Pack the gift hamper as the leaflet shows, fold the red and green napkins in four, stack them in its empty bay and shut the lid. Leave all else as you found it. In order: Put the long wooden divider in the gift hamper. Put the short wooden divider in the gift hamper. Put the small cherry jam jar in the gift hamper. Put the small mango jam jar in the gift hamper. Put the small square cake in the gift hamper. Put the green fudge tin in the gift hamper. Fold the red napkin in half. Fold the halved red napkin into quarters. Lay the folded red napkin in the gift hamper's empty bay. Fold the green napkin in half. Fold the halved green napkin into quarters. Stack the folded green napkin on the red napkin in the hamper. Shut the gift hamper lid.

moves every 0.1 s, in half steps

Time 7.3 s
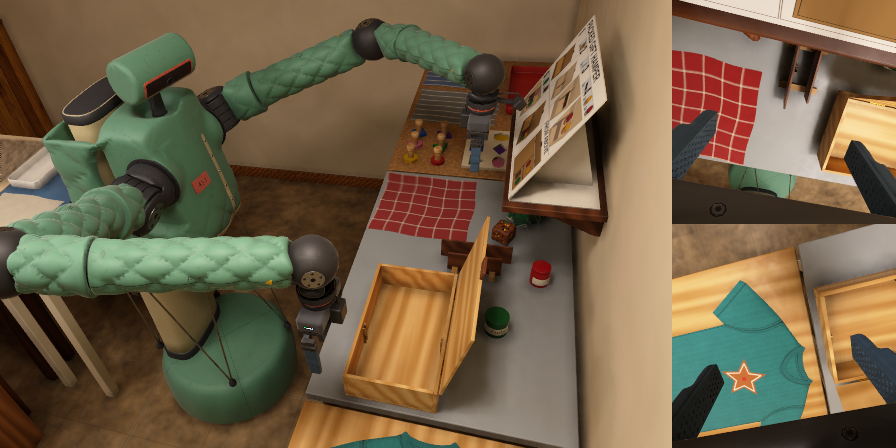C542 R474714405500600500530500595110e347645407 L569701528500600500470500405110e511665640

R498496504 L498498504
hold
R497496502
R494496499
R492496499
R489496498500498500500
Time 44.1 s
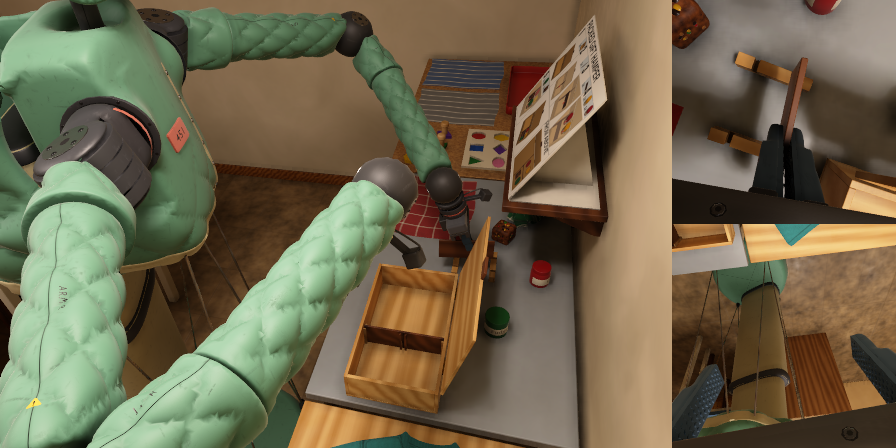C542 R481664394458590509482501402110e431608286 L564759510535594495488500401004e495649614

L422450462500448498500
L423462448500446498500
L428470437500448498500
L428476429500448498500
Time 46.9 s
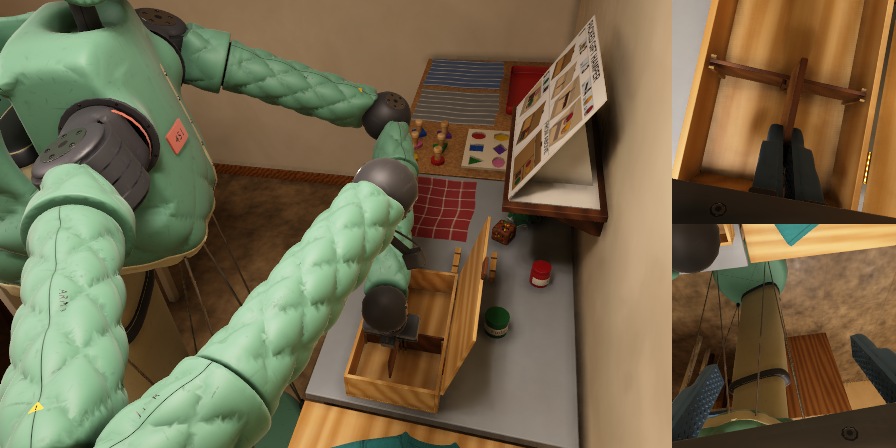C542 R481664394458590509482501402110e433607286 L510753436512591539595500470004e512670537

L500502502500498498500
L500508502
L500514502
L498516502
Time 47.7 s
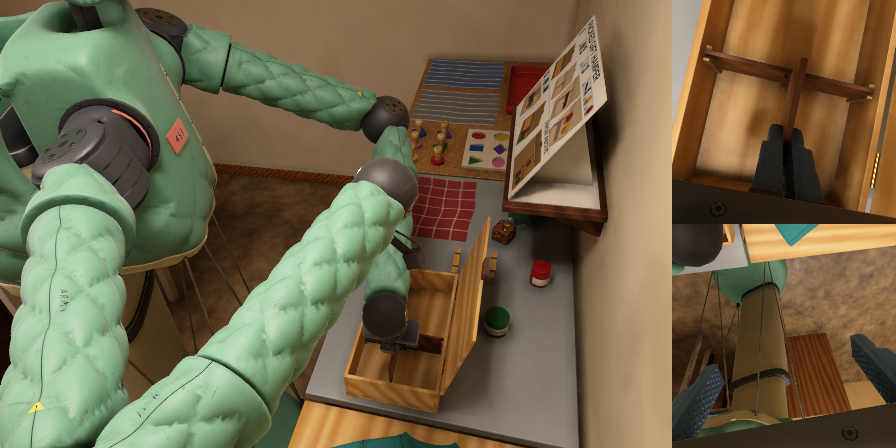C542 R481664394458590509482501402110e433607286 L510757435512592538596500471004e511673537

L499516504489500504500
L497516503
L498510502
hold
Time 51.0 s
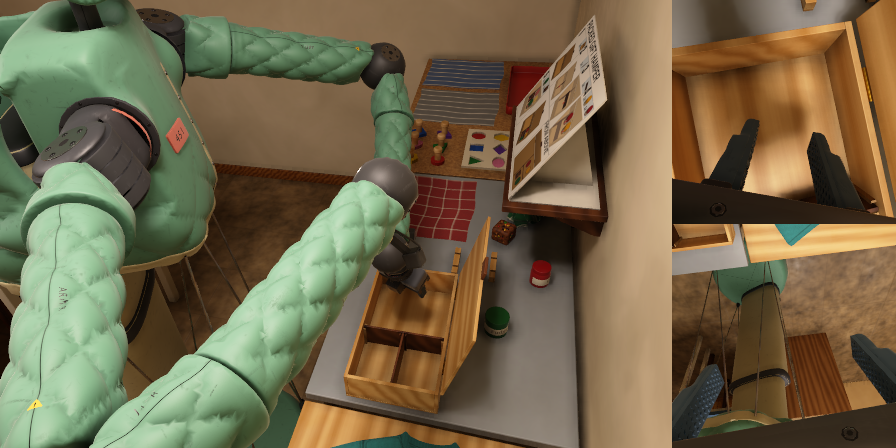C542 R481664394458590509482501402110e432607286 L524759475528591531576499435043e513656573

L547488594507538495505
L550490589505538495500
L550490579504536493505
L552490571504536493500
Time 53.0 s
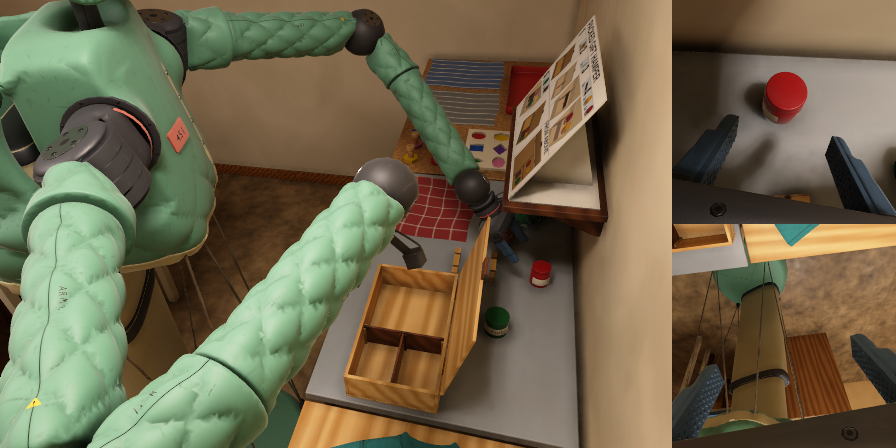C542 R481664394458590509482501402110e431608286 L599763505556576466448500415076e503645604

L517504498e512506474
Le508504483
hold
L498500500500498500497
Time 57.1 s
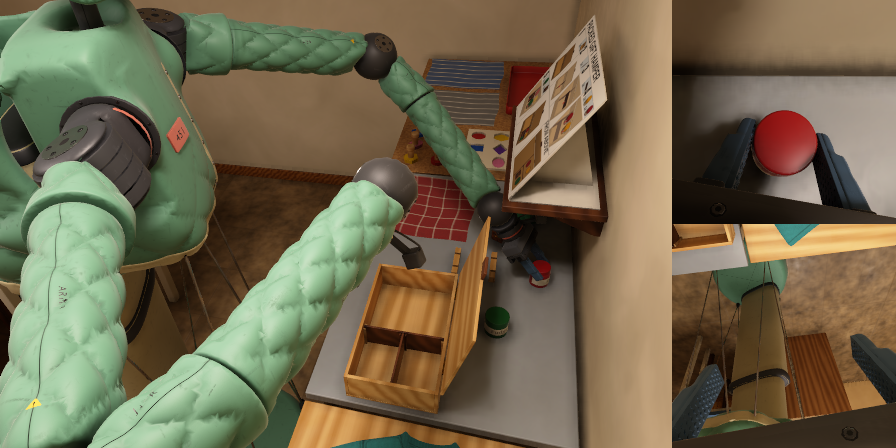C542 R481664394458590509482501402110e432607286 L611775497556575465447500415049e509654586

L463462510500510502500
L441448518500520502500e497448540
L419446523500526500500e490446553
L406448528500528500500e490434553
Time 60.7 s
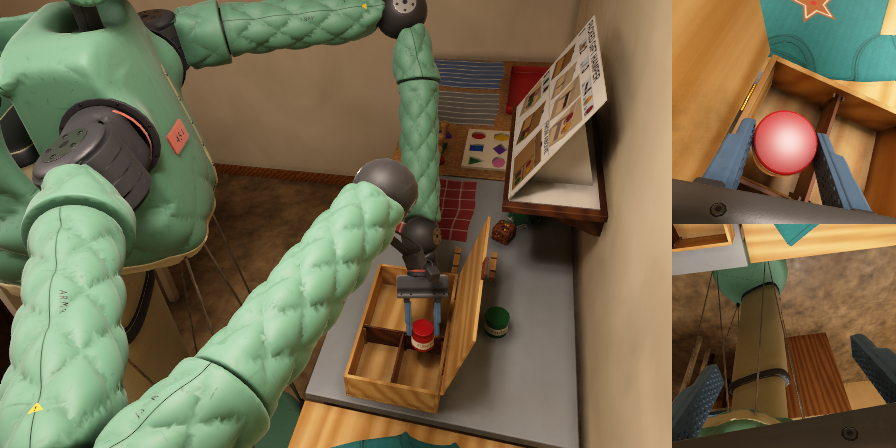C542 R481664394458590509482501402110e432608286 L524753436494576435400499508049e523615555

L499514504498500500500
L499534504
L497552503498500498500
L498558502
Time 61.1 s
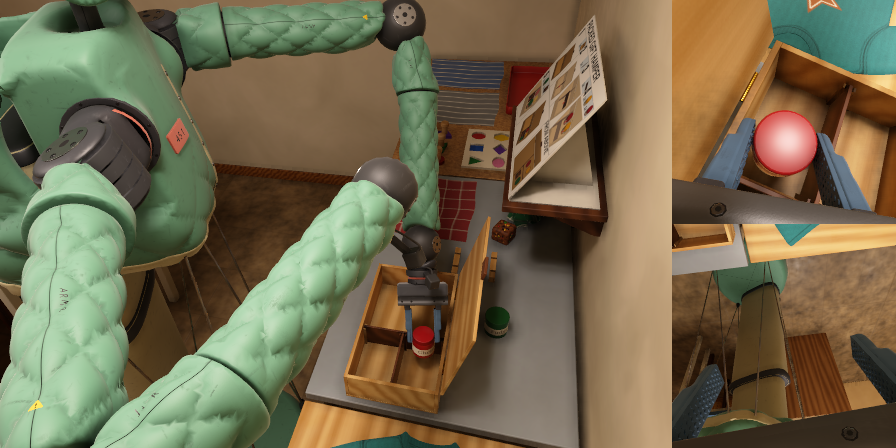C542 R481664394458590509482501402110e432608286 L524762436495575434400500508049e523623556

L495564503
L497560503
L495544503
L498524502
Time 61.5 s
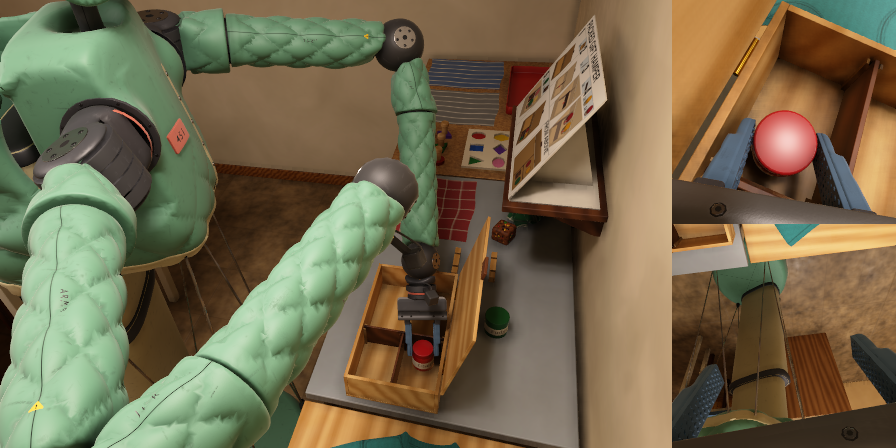C542 R481664394458590509482501402110e432608286 L524773436495575434400500509049e521635555

L498510502
hold
hold
L497498503500500500500
hold
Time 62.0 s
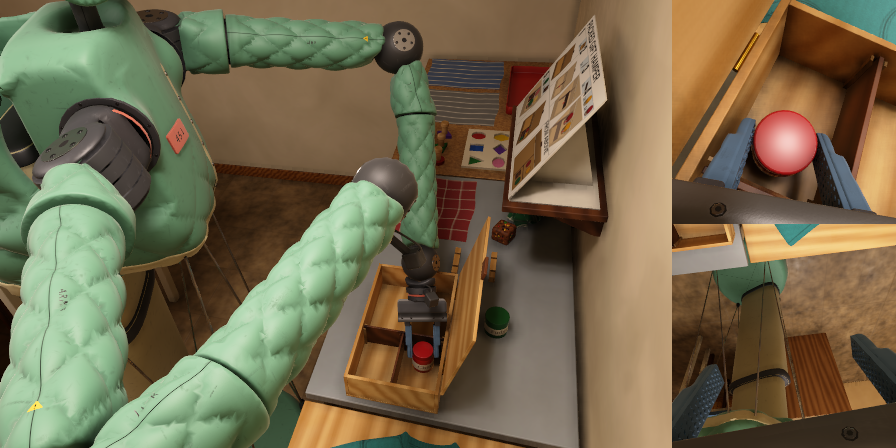C542 R481664394458590509482501402110e432608286 L524774436495575434400500508049e521636555

L498498502500500500510
L496498501500500500505
hold
hold
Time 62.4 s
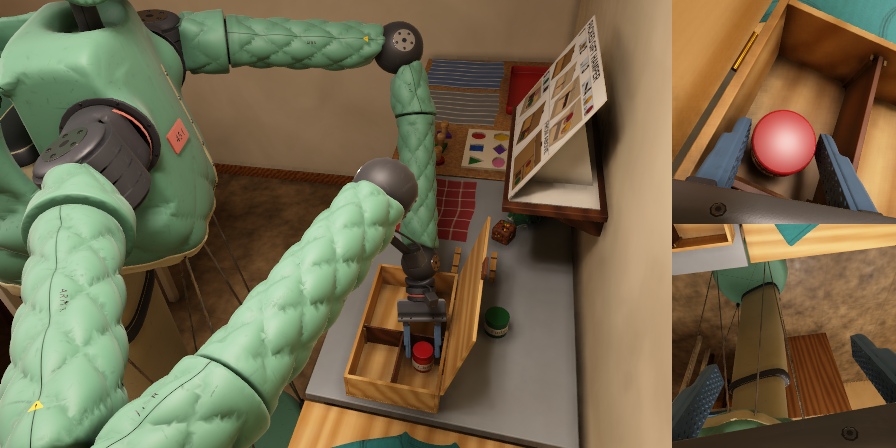C542 R481664394458590509482501402110e432608286 L524774436495575434400500508054e521636555

hold
L498498502
L498492502
L498460502
L497428505
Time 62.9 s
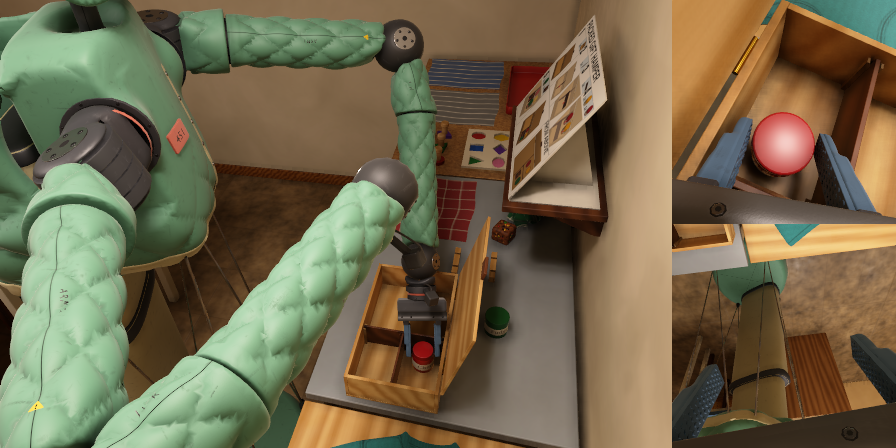C542 R481664394458590509482501402110e432608286 L524771436495575434400500508054e522633555

L498424518502494500500
L499440534504486501504
L503466560504476499500
L510484582506466499500
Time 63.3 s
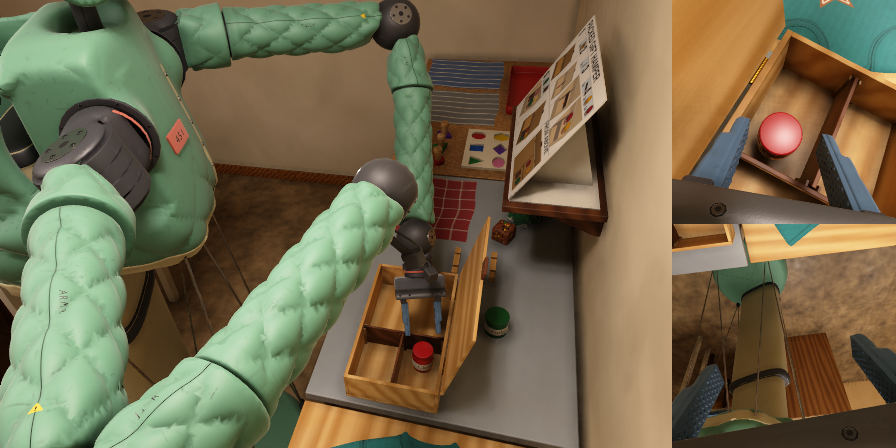C542 R481664394458590509482501402110e432608286 L525759443502577436400501498058e519628570

L517496592508464502500
L524498593508464502504e462534590
L528498594508462502500e462524582
L532498597508462502503e457522583
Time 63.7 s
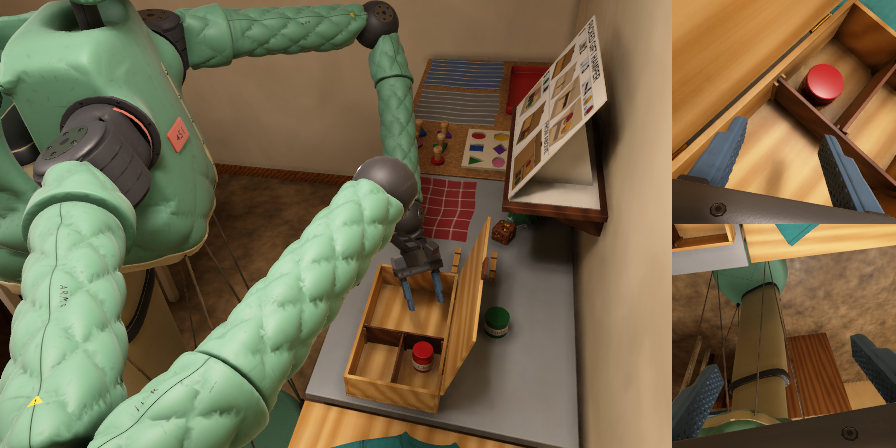C542 R481664394458590509482501402110e432608286 L530758463517580443404500471062e510637594

L537500600508464502500e446538586
L541500601507464504500e448532577
L544502608507464504500
L546500606507466504504
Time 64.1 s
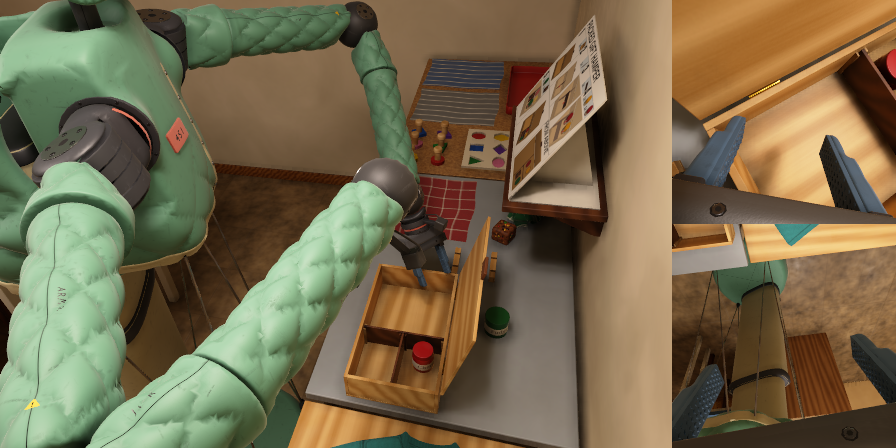C542 R481664394458590509482501402110e432608286 L538758482528584453414500449065e498642613

L547500601505466503500
L549502601505466505500
L548504599505468505500
L552500600505468505504
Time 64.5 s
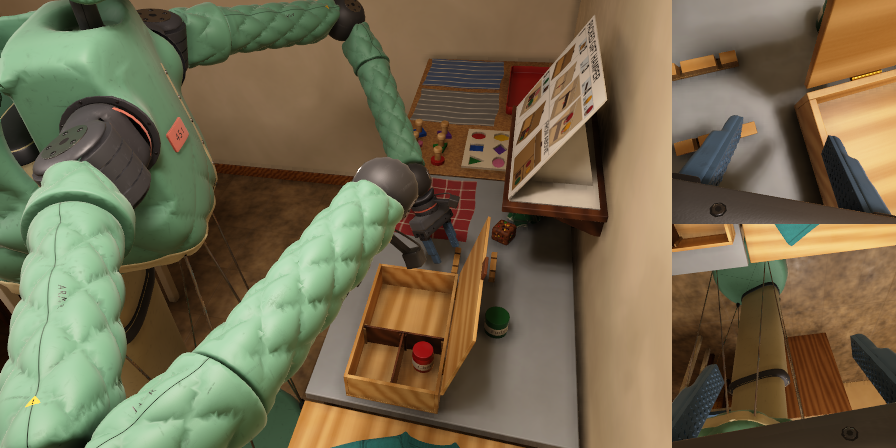C542 R481664394458590509482501402110e431608286 L550759507536587466432500427069e490641623

L550502599505470505500e488486518
L552502600505470505500e493482513
L552502599505470505500e494486511
L550502597503472505503e494490509
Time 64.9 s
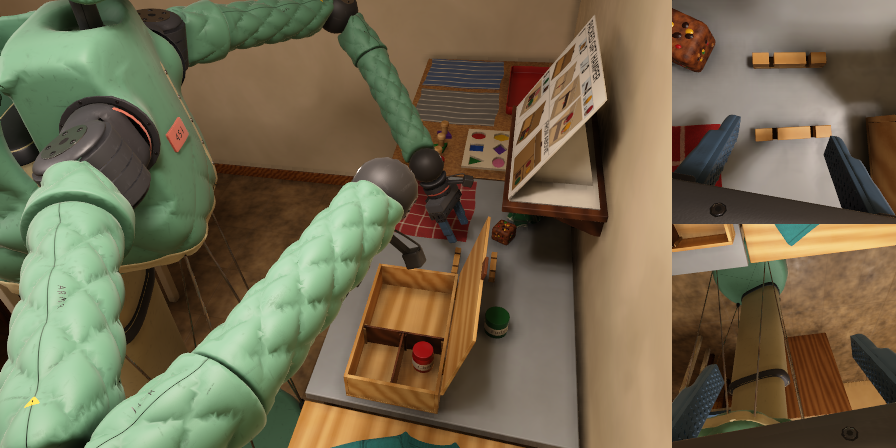C542 R481664394458590509482501402110e431608286 L562760528539589477450500414073e486638628

L554502598503474505500e497492505
L553502594503474505500e502492500
L555502596503474505500e505492497
L555502596503476505500e508494493
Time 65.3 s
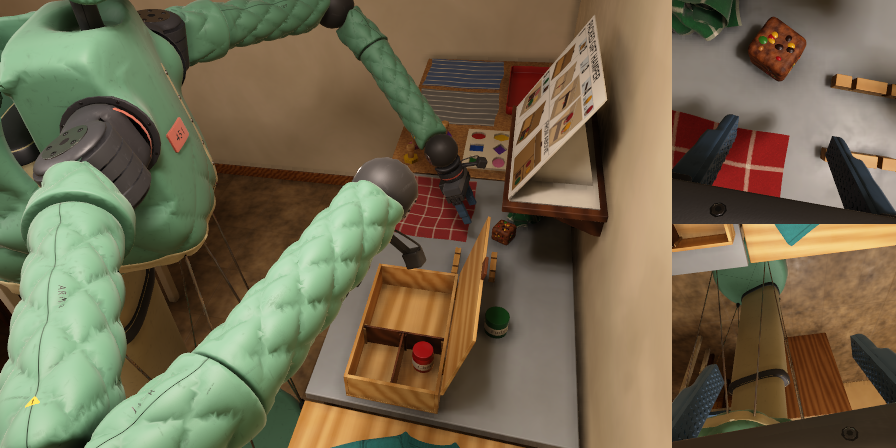C542 R481664394458590509482501402110e431608286 L573761546539591486465500406076e484635631

L555504596501476504500e508498492
L553504592501478504500
L555502592501480504500
L557502593501480504500
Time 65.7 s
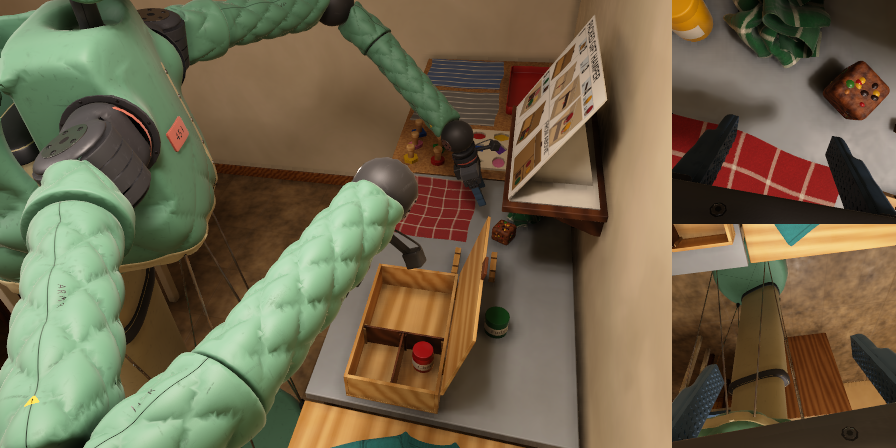C542 R481664394458590509482501402110e431608286 L587763568537593494484500401076e484634631

L557502593502482502500
L557500593502486502500
L556500588502490502500
L554500581500492500500
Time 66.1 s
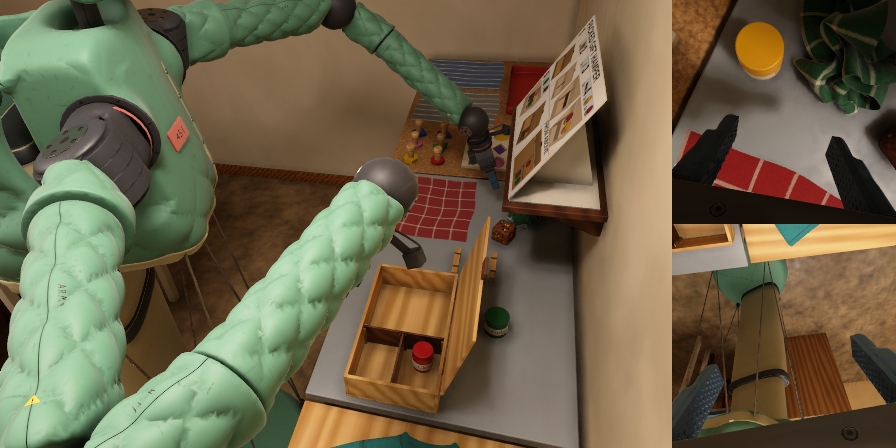C542 R481664394458590509482501402110e431608286 L600764588534594498494500400076e486636629

L533498552
L508498520
hold
hold
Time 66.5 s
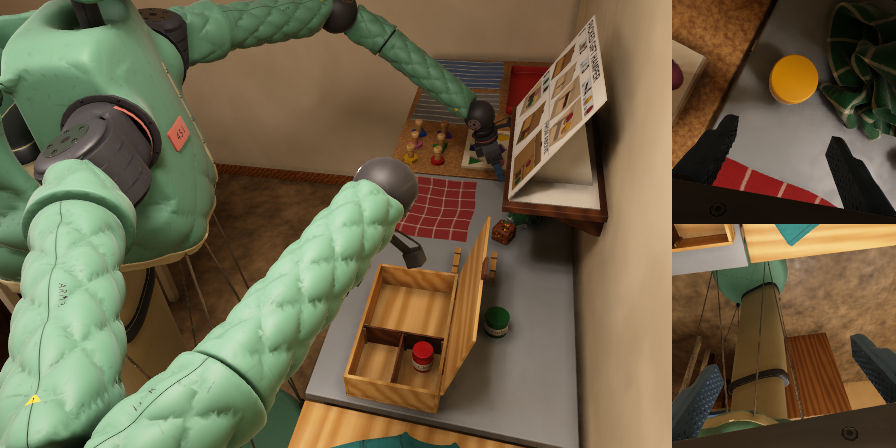C542 R481664394458590509482501402110e431608286 L604764595535594499496500400076e486638628

hold
hold
L519516498502500500497
L540534496502500502500
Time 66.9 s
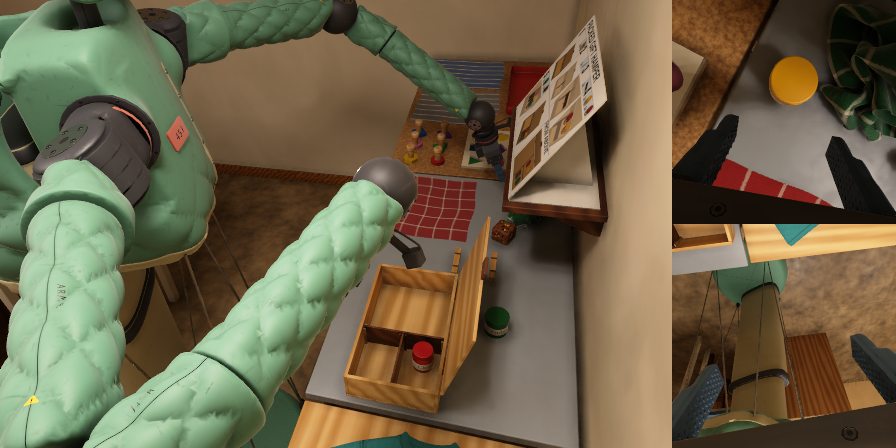C542 R481664394458590509482501402110e431608286 L606765595535594499496501400073e487640626

L546540496500498502497
L543536499
L539532498
L533528499
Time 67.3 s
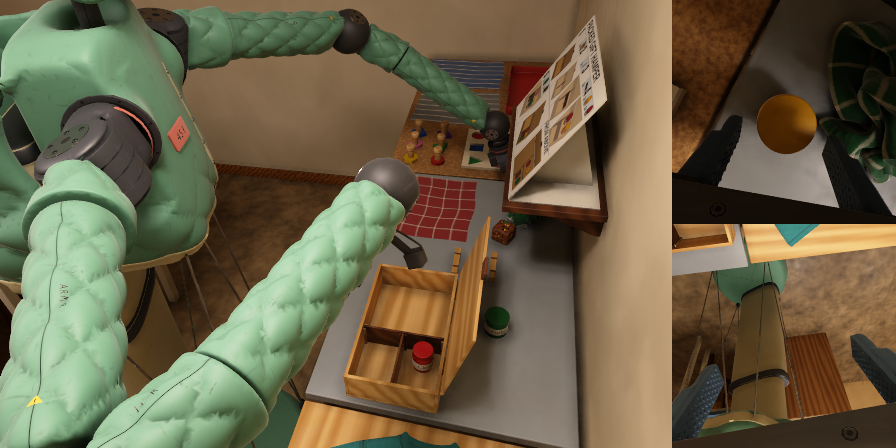C542 R482664394458590509482501402110e431608286 L616774594533594499497500400070e494650615

L518516500
hold
L498496502500500498497
hold
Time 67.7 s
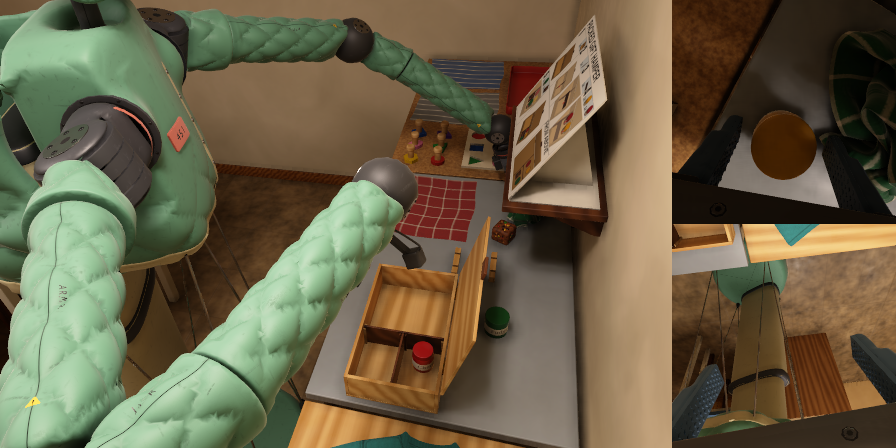C542 R481664394458590509482501402110e431608286 L619777594534594499497500400067e495653611

L498496502500500500497
hold
L498498500500500500497
hold
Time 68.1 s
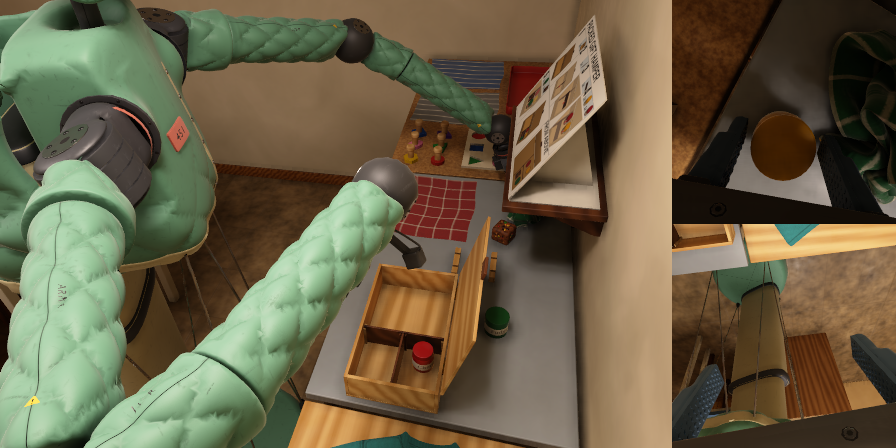C542 R481664394458590509482501402110e431608286 L619777594534594499497500400061e495653611

L496496501500500500497
hold
L496496501500500500497
hold
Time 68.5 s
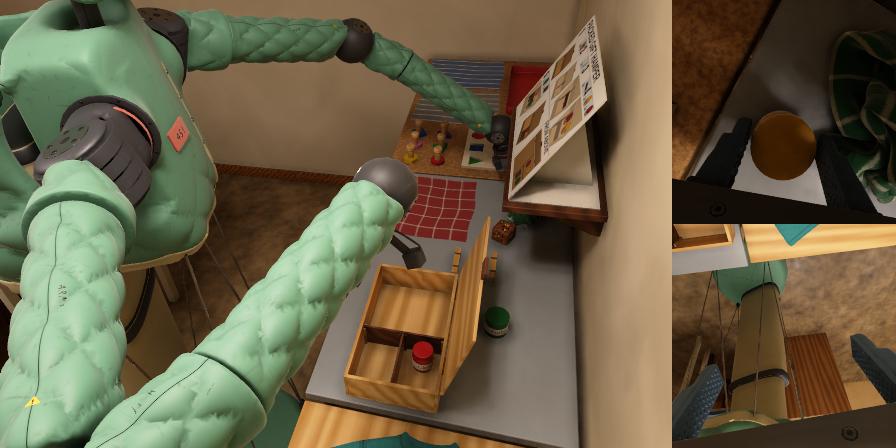C542 R481664394458590509482501402110e431608286 L619777594534594499497500400055e495653611

L498496500500500500497
hold
L498496502500500500497
hold
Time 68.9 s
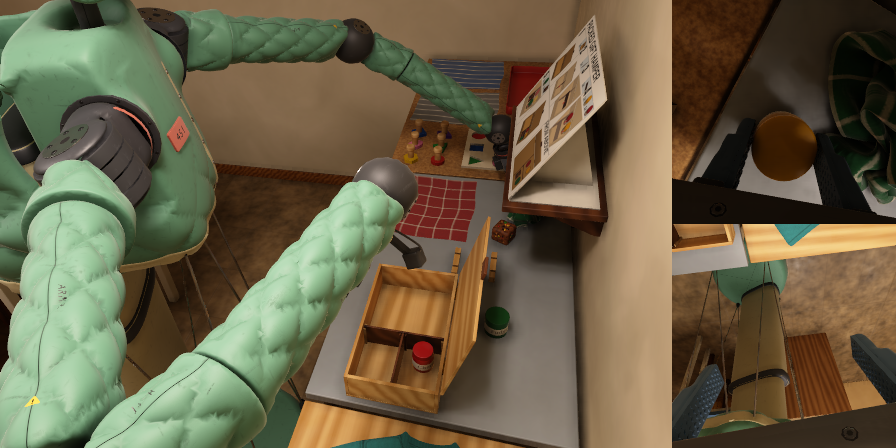C542 R481664394458590509482501402110e431608286 L619777594533594499497500400050e496653611

L496496501500500498497
hold
L496496501500500500497
L498496502500500500497
L498496502500500500497
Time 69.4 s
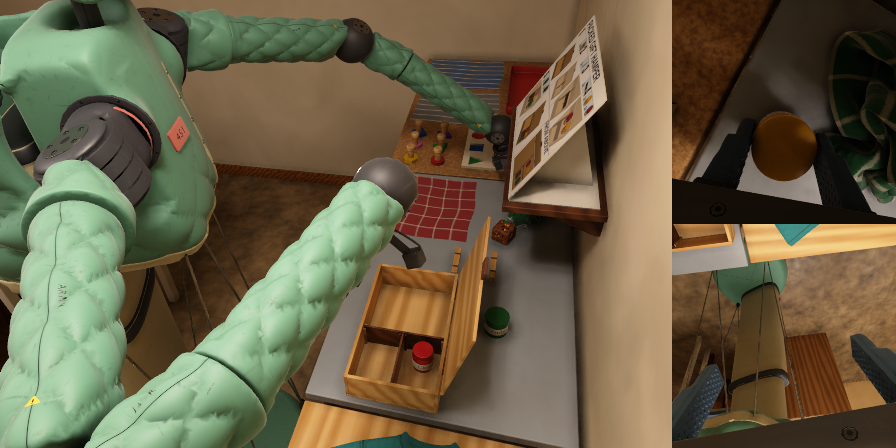C542 R481664394458590509482501402110e431608286 L619777594534594499497500400049e495653611

hold
L496496501500500500497
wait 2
L498496500500500500497
L491486494
L479470483500498500500e503476503
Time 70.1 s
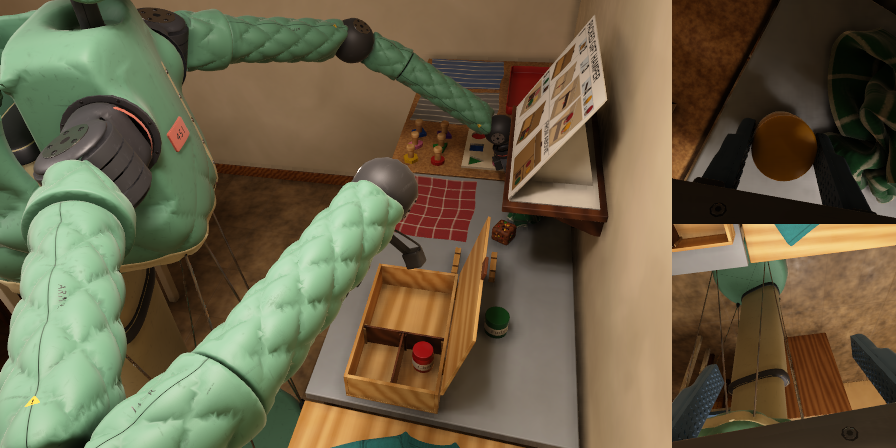C542 R481664394458590509482501402110e431608286 L619777594534594499497500400049e495652612

L460456469500496500500
L440452448500494500500
L424456434500492500500
L423460430500492500500
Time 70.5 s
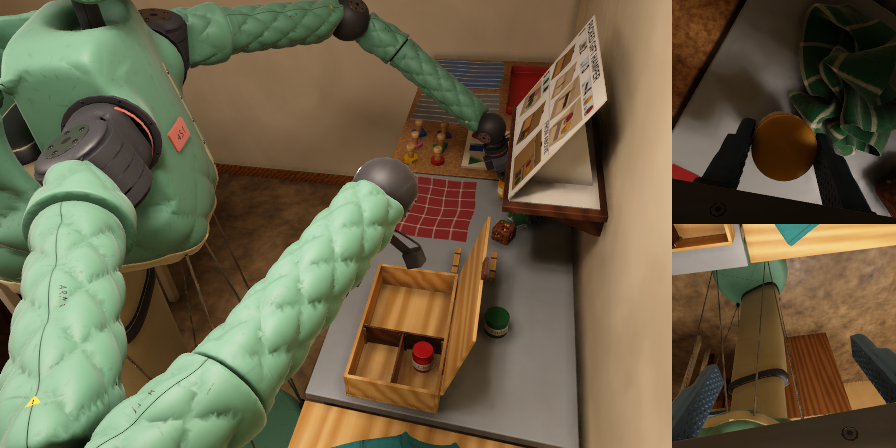C542 R481664394458590509482501402110e431608286 L607768583534594501501501400049e493639620

L425464424500490500500
L427466424500488500500
L427470421500488502500
L429470421500488502500
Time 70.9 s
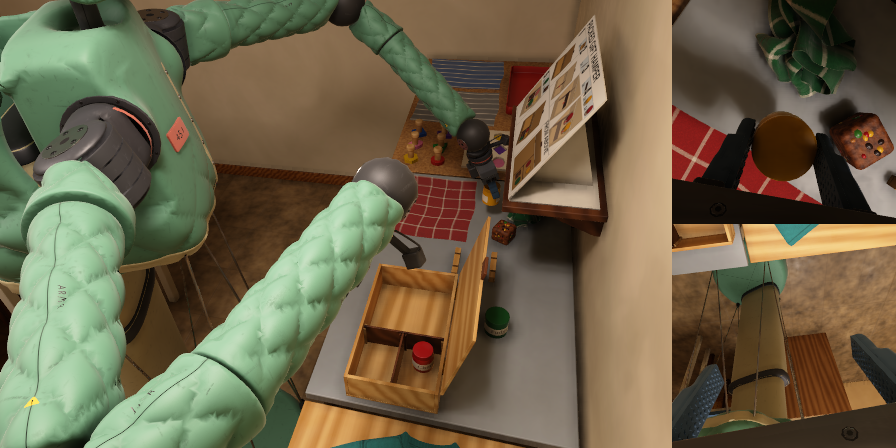C542 R481664394458590509482501402110e431608286 L592761566534594504509501400049e491631624

L430472419500488500500
L430472417500488500500
L431476415498486500500e519498478
L435478416498484500500e523504472
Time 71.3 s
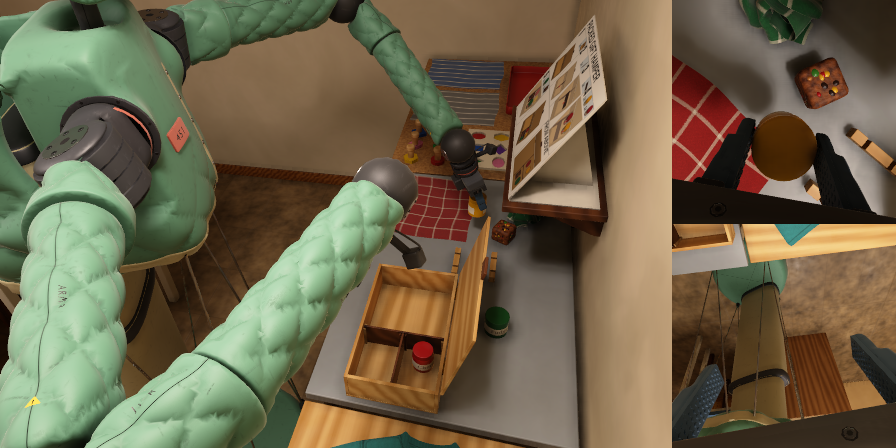C542 R481664394458590509482501402110e431608286 L578755548534594507519501402049e492629624

L435480412500484502500e526512465
L436484410500484502500e529514459
L438486410500484500500
L440486411500482500500
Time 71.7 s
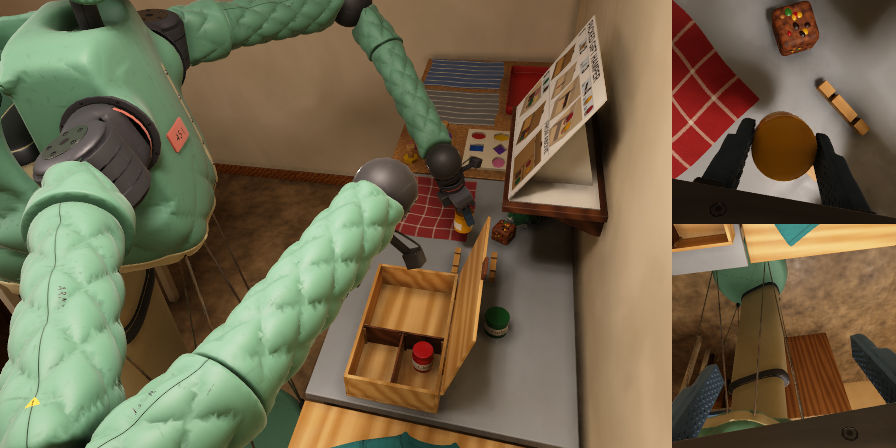C542 R481664394458590509482501402110e431608286 L564752529532594511531501405049e497631617

L442486409500482500500
L445488408500482500500
L445492408500480500500
L447492408500480500500
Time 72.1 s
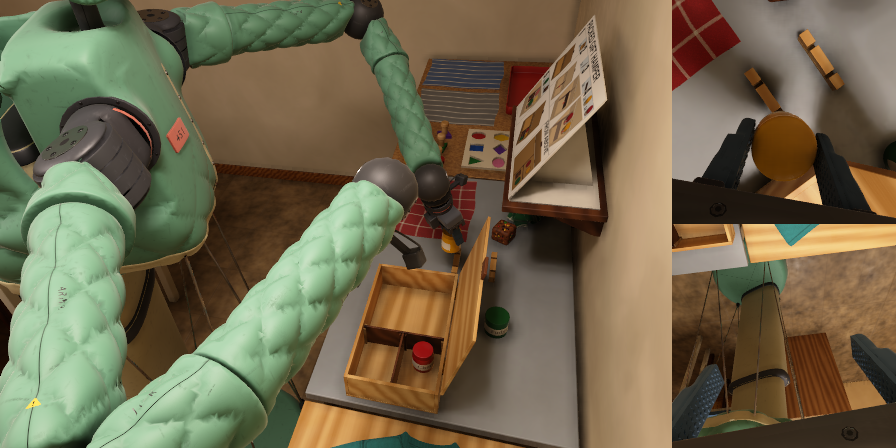C542 R481664394458590509482501402110e432608286 L552750509530594516544501410049e503636606

L447494404500478500500e539530418
L449496405500478500500e537528416
L451496405498478500500
L452498403498478500500
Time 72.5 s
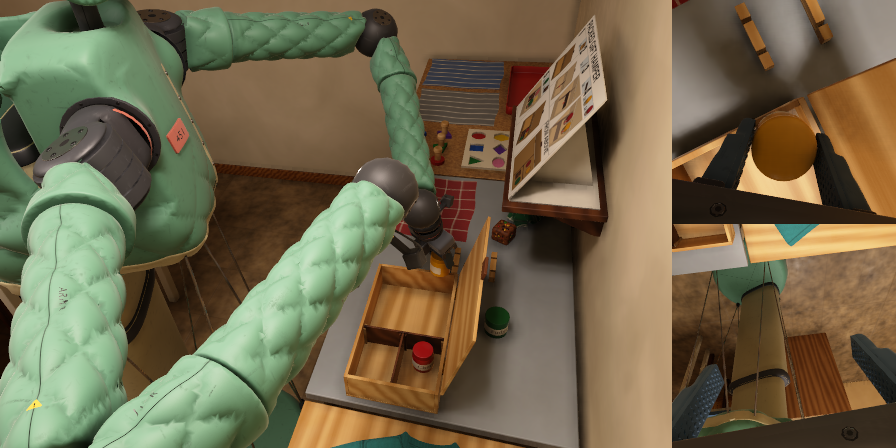C542 R481664394458590509482501402110e432608286 L542750488527594520558500419049e511642589

L454500402500476500500
L458500403500476500500
L456502402500476500500
L458502401500474500500
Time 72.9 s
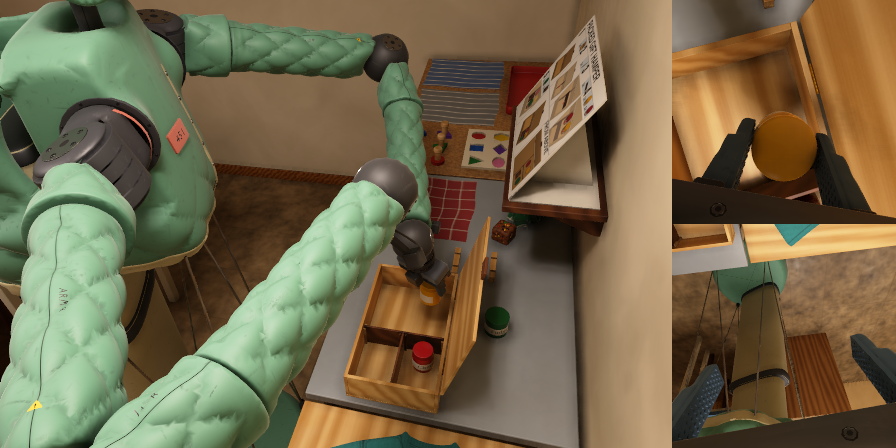C542 R481664394458590509482501402110e432608286 L533751466523594525572501431049e515651570

L458504401500472500500
L462504402498472500500
L465504400498472500500
L465504398500470498500
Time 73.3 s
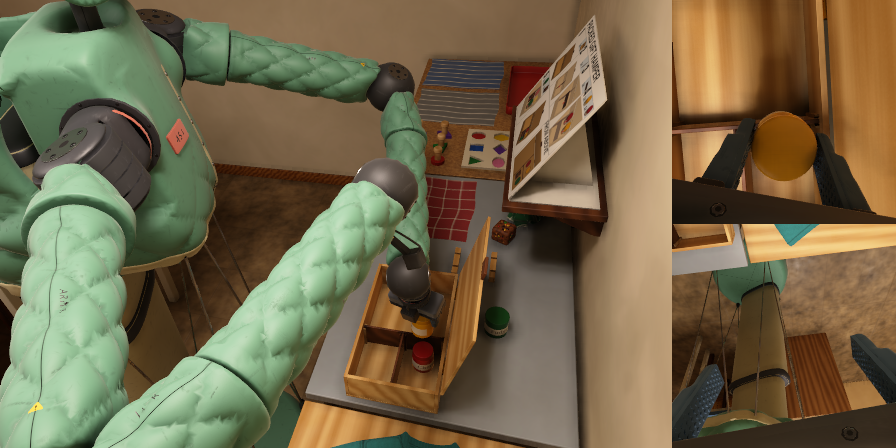C542 R481664394458590509482501402110e432608286 L525752444517594529585501448049e516660548

L465504398500466500500
L469502399500464500500
L476500423498472500500
L485498464
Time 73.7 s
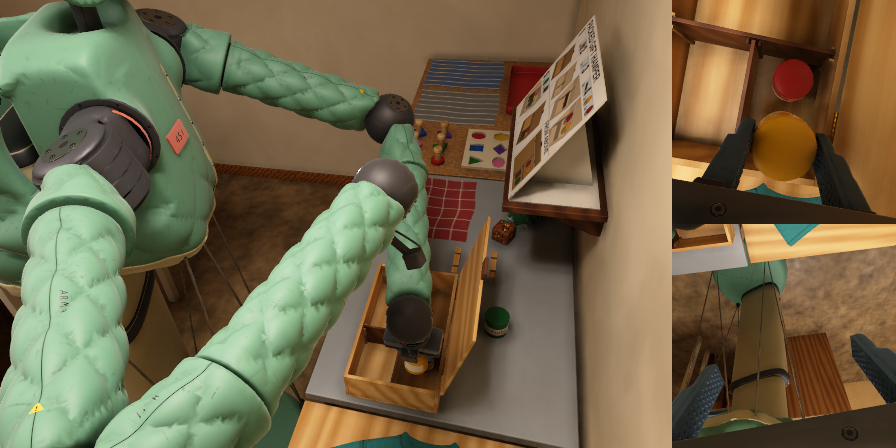C542 R481664394458590509482501402110e433607286 L519754423509594533595501470049e513668528

hold
hold
L499496504500500500500
hold
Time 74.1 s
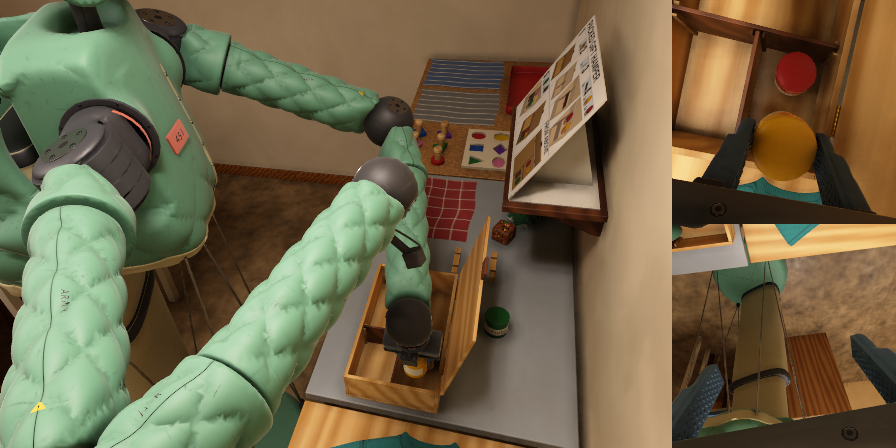C542 R481664394458590509482501402110e433607286 L519754422509594532596501471049e513668527

hold
L498514500500500498500
L500534502
L499548504
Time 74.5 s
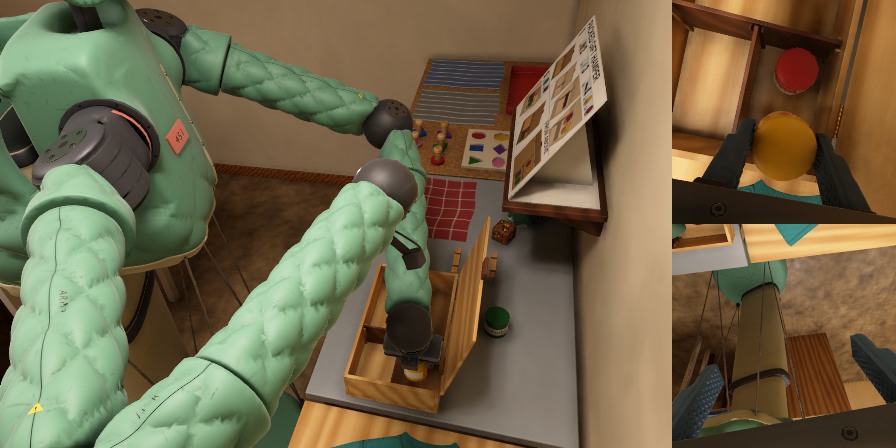C542 R481664394458590509482501402110e433607286 L519756422510594533596500471049e512670526

L499556504
L497562503
L498560502
L496544501
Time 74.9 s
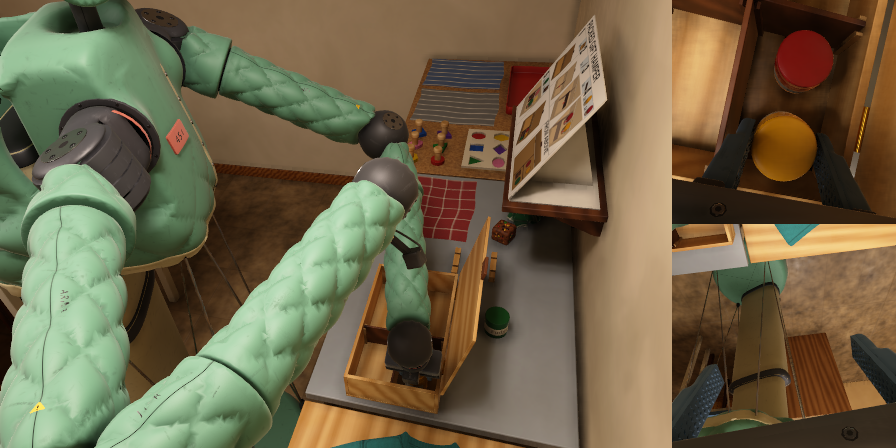C542 R481664394458590509482501402110e433607286 L519771422510594533596500471049e509676524

L498526502
hold
L498500502
hold
hold
